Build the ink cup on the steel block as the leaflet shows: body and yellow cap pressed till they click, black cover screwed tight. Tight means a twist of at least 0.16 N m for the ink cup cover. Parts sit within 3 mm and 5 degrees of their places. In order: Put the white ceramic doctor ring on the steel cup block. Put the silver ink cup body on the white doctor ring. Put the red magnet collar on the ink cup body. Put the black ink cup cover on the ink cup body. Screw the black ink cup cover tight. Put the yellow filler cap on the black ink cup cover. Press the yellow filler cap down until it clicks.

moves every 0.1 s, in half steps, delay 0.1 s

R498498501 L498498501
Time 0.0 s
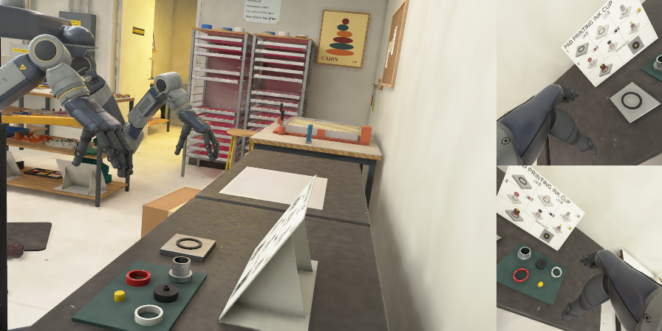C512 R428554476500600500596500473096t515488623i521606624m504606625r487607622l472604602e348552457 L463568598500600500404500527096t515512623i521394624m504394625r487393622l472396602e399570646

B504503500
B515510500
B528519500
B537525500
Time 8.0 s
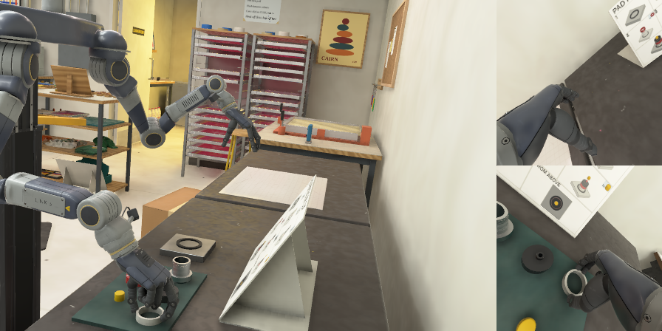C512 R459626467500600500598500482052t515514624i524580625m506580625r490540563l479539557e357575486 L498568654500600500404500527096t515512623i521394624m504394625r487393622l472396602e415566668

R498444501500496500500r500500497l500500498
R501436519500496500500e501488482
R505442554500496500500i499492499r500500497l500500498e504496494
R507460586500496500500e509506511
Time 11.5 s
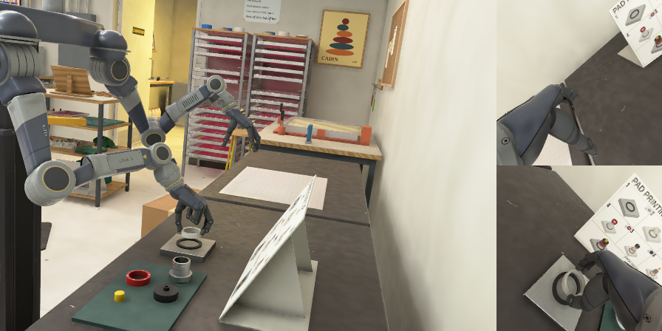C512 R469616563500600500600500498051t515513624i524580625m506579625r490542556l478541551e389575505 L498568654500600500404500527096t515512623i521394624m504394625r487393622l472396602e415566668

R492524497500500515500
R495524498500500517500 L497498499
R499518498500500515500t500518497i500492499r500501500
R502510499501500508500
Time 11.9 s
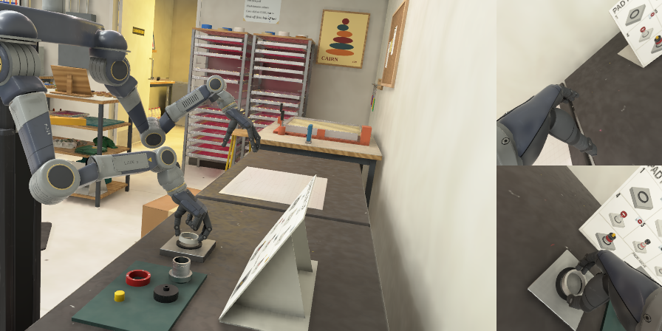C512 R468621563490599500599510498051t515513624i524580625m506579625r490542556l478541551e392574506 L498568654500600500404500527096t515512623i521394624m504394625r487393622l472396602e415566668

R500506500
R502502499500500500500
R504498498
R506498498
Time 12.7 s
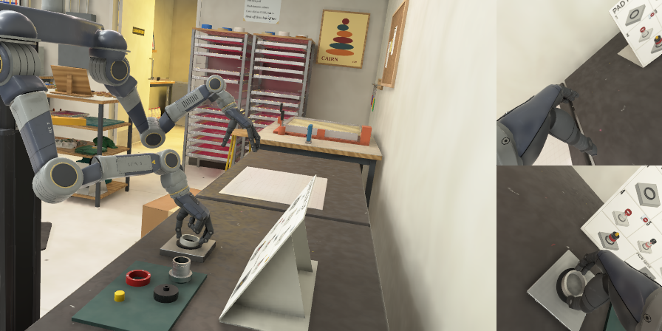C512 R469623563490599501599510498051t515512624i524578625m506578625r490543556l478541551e393573507 L497568654500600500404500527096t515512623i521394624m504394625r487393622l472396602e415566668

R495504498498500486500
R494504496499500487500
R492504497501500491500
hold
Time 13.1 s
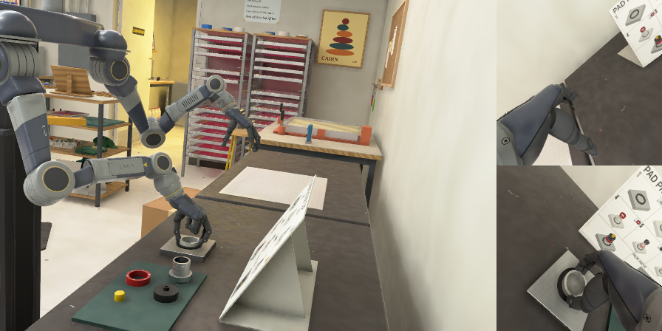C512 R468624563499600500600501498052t515512624i524579626m506578625r490543556l478541551e389576506 L498568654500600500404500527096t515512623i521394624m504394625r487393622l472396602e415566668

hold
R497502499
hold
Rt501515499i499495500m500494499
Rt500505500i500498500m500498500
Rt500499500i500501500m500501500
Rt500498500i500502500m500502500
Rt500497500i500503500m500504500
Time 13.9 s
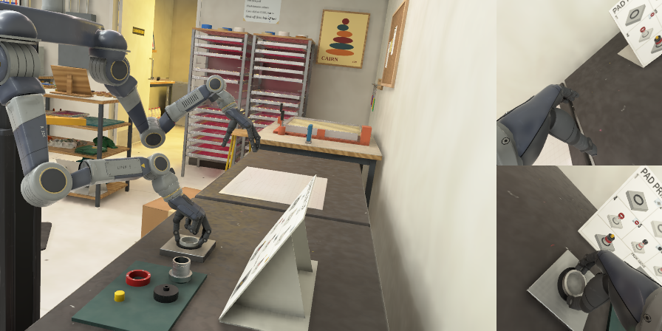C512 R468624563500600500600500498055t515511624i524581626m506580625r490543556l478541551e387576506 L498568654500600500404500527096t515512623i521394624m504394625r487393622l472396602e415566668

Rt500496500i500504500m500505500
Rt500495500i500506500m500509500r500498503l500500503
Rt500497500m500509500r500497504l500499503
Rm500508500r500498507l501498506
Rm500502500
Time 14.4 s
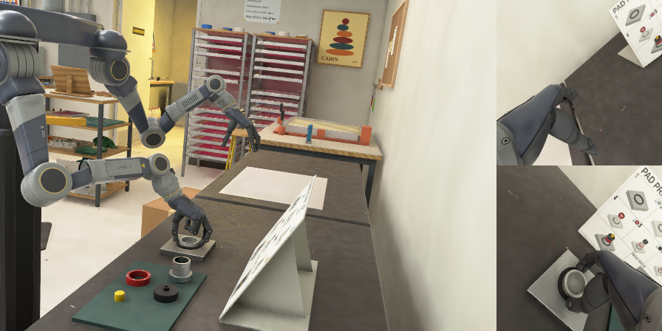C512 R468624563500600500600500498066t515506624i524586626m506587625r490541559l478541553e387576506 L498568654500600500404500527096t515512623i521394624m504394625r487393622l472396602e415566668

Rm500498500r500500504l500500503
Rr500500502l500500502
R497496499r500500502l500500502
R497486499r500500502
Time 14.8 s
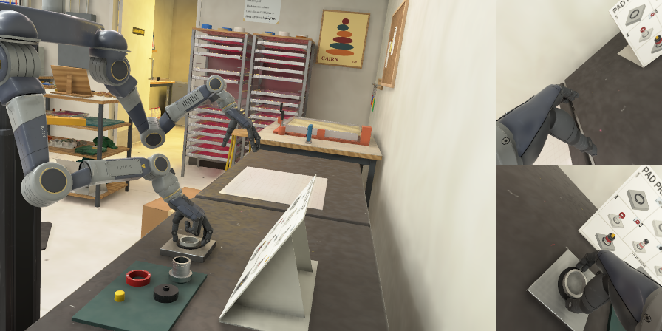C512 R468624563500600500600500498067t515506624i524587626m506588625r490540564l478540558e387576506 L498568654500600500404500527096t515512623i521394624m504394625r487393622l472396602e415566668

R498474494
R500462478500498500500
R499458460500496500500
R498464432500496500500e475500465
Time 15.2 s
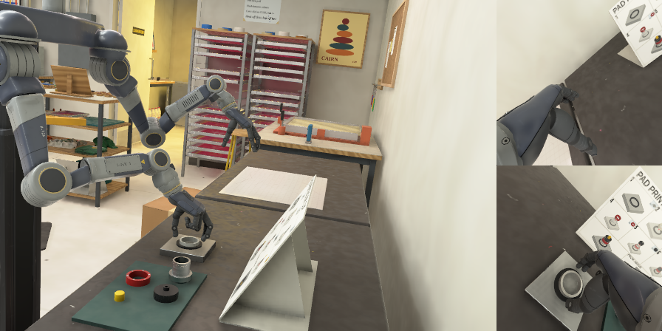C512 R468619561500600500600500499067t515506624i524587626m506588625r490540566l479539559e387576504 L498568654500600500404500527096t515512623i521394624m504394625r487393622l472396602e415566668

R498472410500496500500e463502461
R500476400500496500500e459500463
R499478401500496500500e462498466
R498478399e466494464
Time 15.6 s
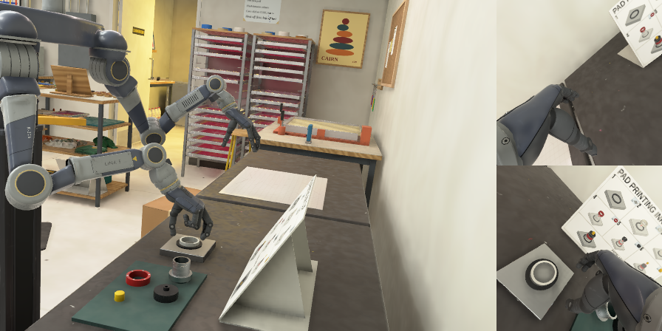C512 R468613544500600500600500502067t515506624i524587626m506588625r490540566l479539559e379576497 L498568654500600500404500527096t515512623i521394624m504394625r487393622l472396602e415566668

R499478401500498500500
R501484407500496500500
R500490416500496500500
R498506438
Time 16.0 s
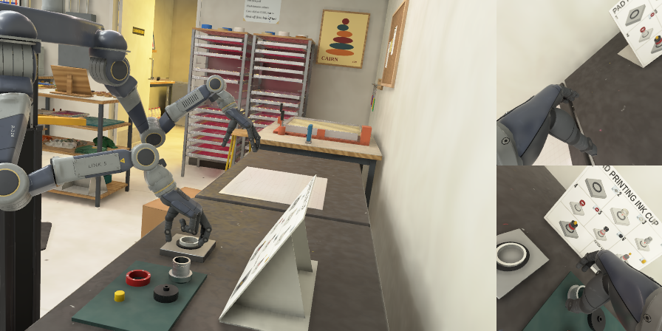C512 R468608523500600500600500504067t515506624i524587626m506588625r490540566l479539559e372575490 L498568654500600500404500527096t515512623i521394624m504394625r487393622l472396602e415566668

R498522464500498500500
R498524486
R498514496
hold
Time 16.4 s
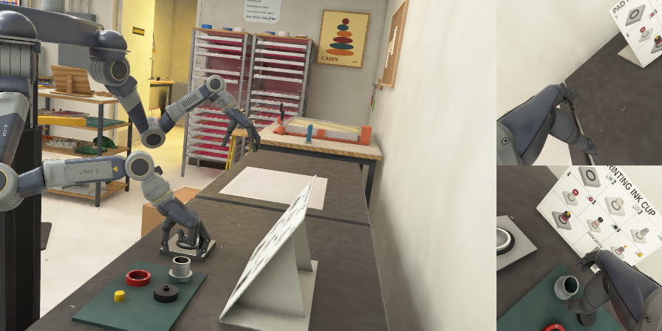C512 R469612513500600500600500506067t515506624i524587626m506588625r490540566l479539559e369575489 L498568654500600500404500527096t515512623i521394624m504394625r487393622l472396602e415566668

hold
hold
R497508499t500504500i500497500m500496500
R496520502
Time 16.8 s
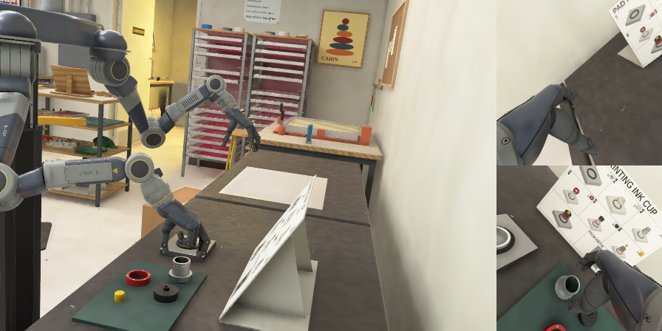C512 R469613513500600500600500506067t515506624i524587626m506588625r490540566l479539559e369575489 L498568654500600500404500527096t515512623i521394624m504394625r487393622l472396602e415566668

R496530502i500497500e496502502
R497534499t500505500m500498500
R497532497t500501500
R496528502500498500500t500506500i500498500m500497500r500500499
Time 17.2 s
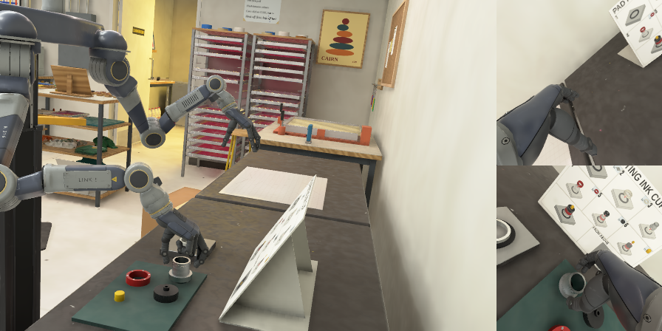C512 R468619513500600500600500506058t515511624i524584626m506584625r490540566l479539559e367576490 L498568654500600500404500527096t515512623i521394624m504394625r487393622l472396602e415566668

R498520501t500499500i500499500m501500500r499500500
R497512499r499500500
Rm500501500r500500501
hold
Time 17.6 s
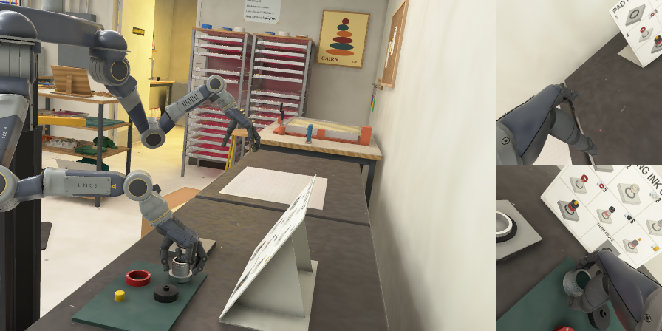C512 R468623513500600500600500507057t515511624i524583626m507583625r489540566l478539559e367577491 L498568654500600500404500527096t515512623i521394624m504394625r487393622l472396602e415566668

hold
Rt500505500i500496500m500495500
hold
Rt500505500i500496500m500495500
Rt500504500i500494500m500495500
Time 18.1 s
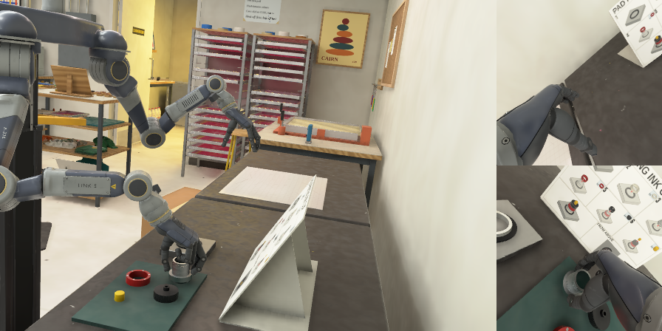C512 R468623513500600500600500506050t515515624i524580626m506579625r490540566l478540559e367577491 L498568654500600500404500527096t515512623i521394624m504394625r487393622l472396602e415566668

Rt500504500m500495500
Rt500504500i500494500m500495500
Rt500504500i500493500m500498500
Rt500504500i500494500m500501500
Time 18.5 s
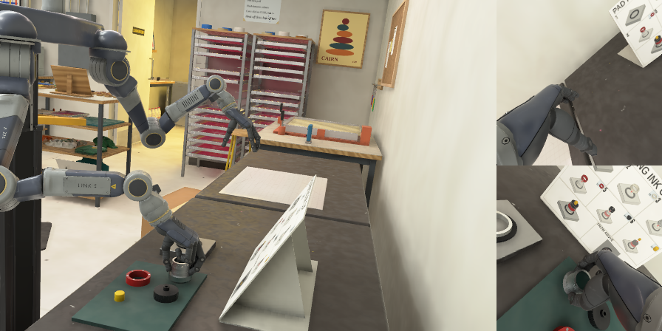C512 R468623513500600500600500506040t515519624i524573626m506574625r490540566l478540559e367577491 L498568654500600500404500527096t515512623i521394624m504394625r487393622l472396602e415566668

Rt500507499i499495499m500496499r500500499
Rt502523495i498488497m500489497r500500497l500500498
Rt502526493i498487496m500487496l501500497
Rt503529491i498485496m500487496r500500497
R498494501t503531490i498484495m500486495r500500497l501501498
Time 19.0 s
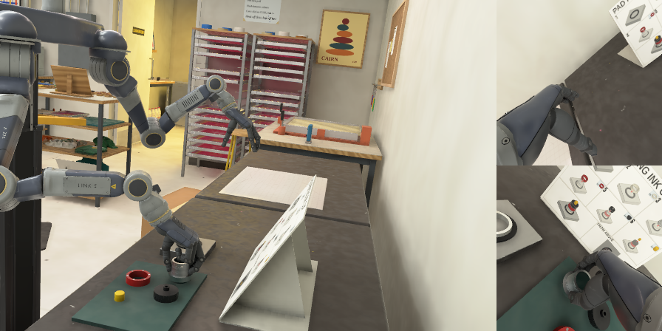C512 R468623513500600500600500506036t515520624i524571626m506572625r490540564l478540558e367577491 L498568654500600500404500527096t515512623i521394624m504394625r487393622l472396602e415566668

R498484501t503531490r500500497l501500498
R498468505t503532490i498483495m499485495r500500497l500500498
R499452513t503532489r500500497l500500498
R499450535t504535487i498481494m499483494l500500498
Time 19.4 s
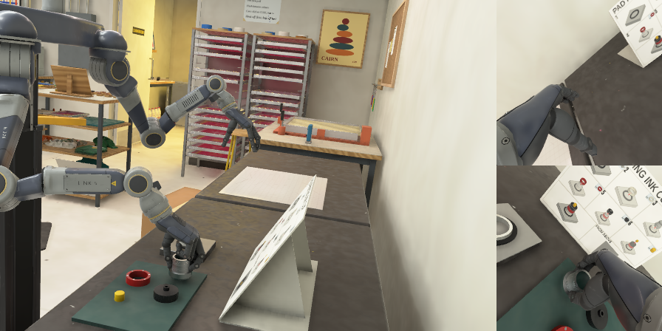C512 R468620514500600500600500506036t515521624i524571625m506572625r490540561l479540555e367577491 L498568654500600500404500527096t515512623i521394624m504394625r487393622l472396602e415566668

R497460568t504539485i497479494m500482493r500501497l500501498
R496470590t505541483i497477493m500480492l500501498e538498513
R497478598e543496515
R498482600r500501499l500501499e550496521
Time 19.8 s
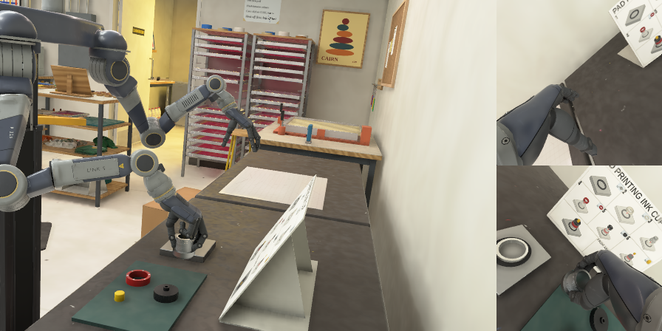C512 R468611527500600500600500506035t515522624i524571626m505572625r490541558l479541552e372576492 L498568654500600500404500527096t515512623i521394624m504394625r487393622l472396602e415566668

R498482600l500501499e553494524
R496484597e556492525
R497486592r499501499e554488527
R498494579
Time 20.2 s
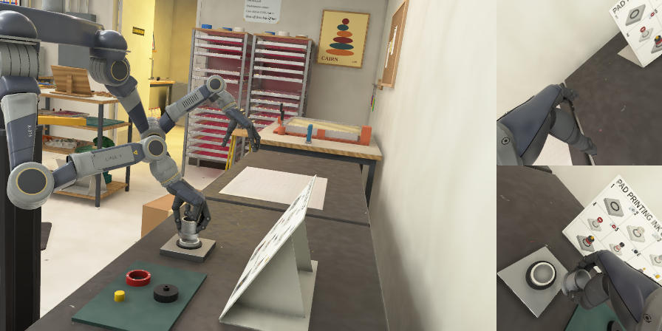C512 R468608549500600500600500506035t515522624i524571626m505572625r490542557l478542551e384575497 L498568654500600500404500527096t515512623i521394624m504394625r487393622l472396602e415566668

R497506557
R497514536
R497514514
R498510501
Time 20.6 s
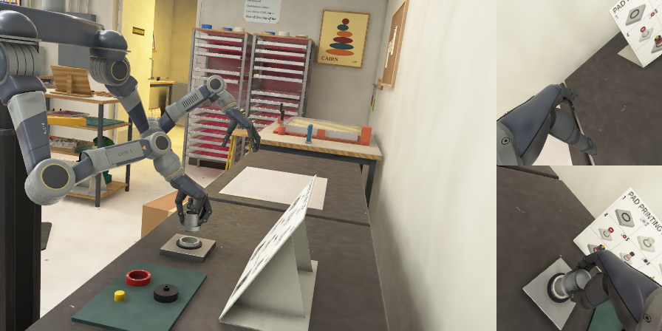C512 R468609563500600500600500506035t515522624i524571626m505572625r490542556l478542551e391574502 L498568654500600500404500527096t515512623i521394624m504394625r487393622l472396602e415566668

R497506497
hold
hold
hold
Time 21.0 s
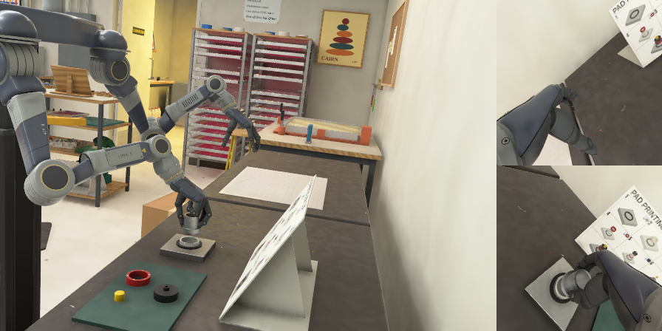C512 R468611563500600500600500506035t515522624i524571626m505572625r490542556l478542551e390574503 L498568654500600500404500527096t515512623i521394624m504394625r487393622l472396602e415566668

R498512501500500511500
R498524501498500522500
R503524501497500525500
R506518500499500524500
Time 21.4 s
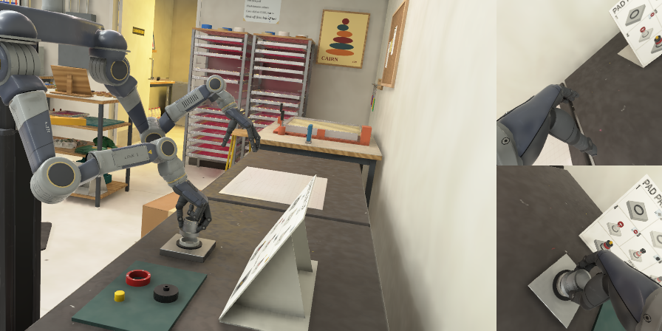C512 R468614563489599499599511506035t515522624i524571626m505572625r490542556l478542551e393573504 L498568654500600500404500527096t515512623i521394624m504394625r487393622l472396602e415566668

R504510498500500515500
R502504499
R502500499
R504498498
